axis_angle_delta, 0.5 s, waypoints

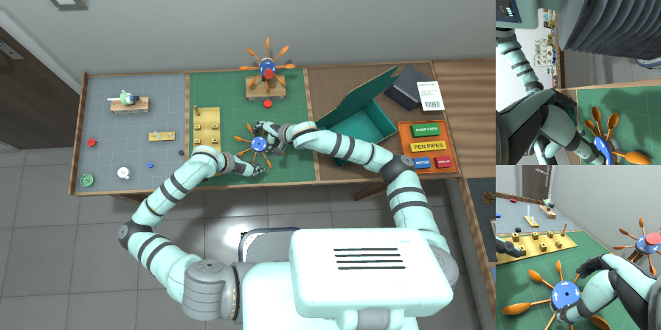R 498 85 66, -18 35 -92, 90 44 0, 66, tips 12 0 104, 18 79 106, 4 79 106. L 412 128 87, 52 -29 -80, 51 86 1, 61, tips 13 11 103, 13 -89 104, 5 -37 66. Base. Camera 161 147 967, 27 -1 -96, -5 -100 0

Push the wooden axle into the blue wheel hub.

right position: -1.3 -0.6 0.1; gripper: 6.7; thumb: 0.0 0.0 0.0; index: 0.0 0.0 0.0; middle: 0.0 0.0 0.0
left position: 1.1 1.1 0.1; rotation: -0.03 -0.26 0.96 2.6; gripper: 5.4; thumb: 0.0 -0.7 0.1; index: 0.0 0.7 0.1; middle: 0.0 0.1 -0.4
base: 0.0 0.0 0.0
